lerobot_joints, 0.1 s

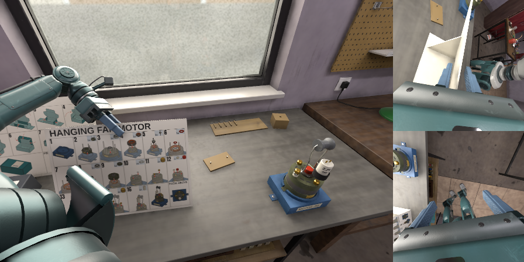R joints 109 65 -84 122 -71 105 -98, 351 -261 333, 1 0 -100, -37 -93 0, 110. L joints 126 103 -122 86 131 -95 131, 329 478 244, 14 -74 -66, -65 -57 50, 30. Torso joints 483. Base. Camera 101 48 574, 66 44 -61, 55 -83 0
{"right_j1.pos": 108.6, "right_j2.pos": 65.1, "right_j3.pos": -83.8, "right_j4.pos": 122.3, "right_j5.pos": -70.9, "right_j6.pos": 104.8, "right_j7.pos": -98.0, "right_grip.pos": 100, "left_j1.pos": 126.1, "left_j2.pos": 102.5, "left_j3.pos": -122.1, "left_j4.pos": 85.8, "left_j5.pos": 131.0, "left_j6.pos": -95.0, "left_j7.pos": 131.2, "left_grip.pos": 27, "t1.pos": 483.4, "forward.pos": 0.0, "left.pos": 0.0, "turn_left.pos": 0.0}

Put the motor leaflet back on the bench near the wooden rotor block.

{"right_j1.pos": 108.6, "right_j2.pos": 65.2, "right_j3.pos": -83.8, "right_j4.pos": 122.3, "right_j5.pos": -70.9, "right_j6.pos": 104.8, "right_j7.pos": -97.9, "right_grip.pos": 100, "left_j1.pos": 126.1, "left_j2.pos": 102.6, "left_j3.pos": -122.0, "left_j4.pos": 85.8, "left_j5.pos": 131.0, "left_j6.pos": -95.0, "left_j7.pos": 131.2, "left_grip.pos": 22, "t1.pos": 483.4, "forward.pos": 0.0, "left.pos": -0.1, "turn_left.pos": 0.0}
